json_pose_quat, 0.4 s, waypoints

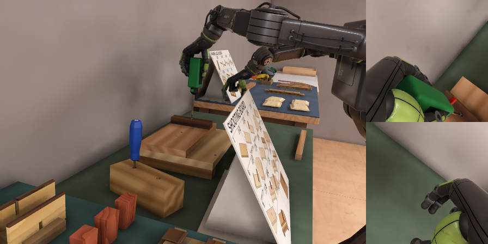R 431 -398 142, 0 -1 -100, 98 -21 0, 47, tips 15 16 124, 24 77 125, 6 78 125, -10 40 67, -21 39 60. L 570 -132 269, -2 1 -100, -88 48 3, 34, tips 22 -22 124, 20 -72 125, 4 -70 124, -13 -67 121, -28 -66 109. Base. Camera 399 1058 408, 17 -95 -26, -98 -19 7
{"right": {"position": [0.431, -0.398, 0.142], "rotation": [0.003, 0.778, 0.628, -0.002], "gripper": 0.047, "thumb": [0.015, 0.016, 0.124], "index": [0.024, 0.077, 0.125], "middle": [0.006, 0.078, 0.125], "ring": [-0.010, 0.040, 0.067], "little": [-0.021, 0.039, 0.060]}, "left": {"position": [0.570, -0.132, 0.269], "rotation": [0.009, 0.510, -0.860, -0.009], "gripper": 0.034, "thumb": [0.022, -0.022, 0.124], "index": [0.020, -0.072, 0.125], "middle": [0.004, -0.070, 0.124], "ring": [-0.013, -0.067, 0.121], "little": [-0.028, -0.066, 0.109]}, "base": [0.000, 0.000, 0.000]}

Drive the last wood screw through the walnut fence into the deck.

{"right": {"rotation": [0.003, 0.778, 0.628, -0.003], "thumb": [0.015, 0.015, 0.124], "index": [0.024, 0.078, 0.125], "middle": [0.006, 0.078, 0.126]}, "left": {"position": [0.569, -0.131, 0.252], "rotation": [0.013, 0.508, -0.861, -0.017], "gripper": 0.019, "thumb": [0.021, -0.071, 0.100], "index": [0.020, -0.043, 0.115], "middle": [0.005, -0.056, 0.120], "ring": [-0.012, -0.062, 0.120]}}
